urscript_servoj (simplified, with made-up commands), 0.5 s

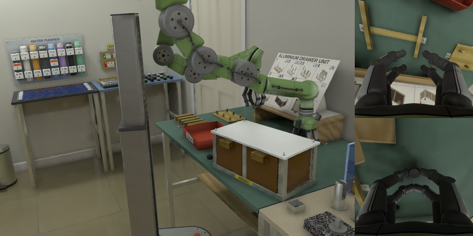R joints -9 32 24 21 153 91 -134, 613 -110 26, 0 0 -100, 45 -89 0, 18, tips 19 -16 145, 18 18 146, -18 4 141, -18 -6 141. L joints 0 -18 62 65 126 140 66, 473 196 148, 0 1 -100, -50 87 1, 33, tips 18 25 146, 18 -24 147, -18 -24 146, -18 24 146. Torso joints 826. Base. Camera 35 -1417 621, 3 95 -30, 100 -5 -6
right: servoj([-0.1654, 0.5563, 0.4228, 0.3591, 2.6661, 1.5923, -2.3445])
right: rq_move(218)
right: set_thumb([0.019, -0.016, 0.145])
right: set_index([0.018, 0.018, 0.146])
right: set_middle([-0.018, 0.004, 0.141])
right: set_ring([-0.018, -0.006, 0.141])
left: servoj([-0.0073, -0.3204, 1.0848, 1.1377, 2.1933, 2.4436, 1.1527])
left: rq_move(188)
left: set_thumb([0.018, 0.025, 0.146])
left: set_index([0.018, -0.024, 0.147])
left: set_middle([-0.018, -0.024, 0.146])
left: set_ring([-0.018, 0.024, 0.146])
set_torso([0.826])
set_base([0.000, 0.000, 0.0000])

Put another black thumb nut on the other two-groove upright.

right: servoj([-0.1212, 0.2566, 0.8911, 0.4797, 2.4844, 1.9865, -2.4580])
right: rq_move(248)
right: set_thumb([0.019, 0.002, 0.138])
right: set_index([0.018, -0.010, 0.134])
right: set_middle([-0.018, -0.009, 0.135])
right: set_ring([-0.018, 0.008, 0.135])
left: servoj([-0.3758, -0.2715, 0.8306, 1.2755, 2.2899, 2.3098, 1.5831])
left: rq_move(186)
left: set_index([0.018, -0.025, 0.147])
left: set_ring([-0.018, 0.025, 0.146])
set_torso([0.827])
set_base([0.000, 0.000, -0.0002])
